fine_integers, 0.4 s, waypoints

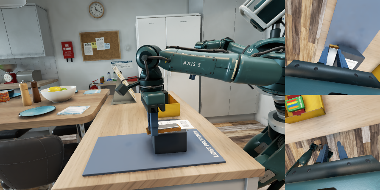R 441 -90 171, 22 16 -96, 61 -79 1, 30. L 335 624 119, 2 -3 -100, 68 -73 3, 26. Base. Camera 103 1003 328, 55 -80 -23, -83 -56 -6
44113,-8958,17112,-28734,-9865,-3980,2979,33525,62433,11897,28921,11386,148,2602,0,0,0

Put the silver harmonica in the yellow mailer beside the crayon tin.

44117,-8963,17112,-28733,-9863,-3980,2979,37062,47841,12369,29473,10658,-7,1367,12,-12,3
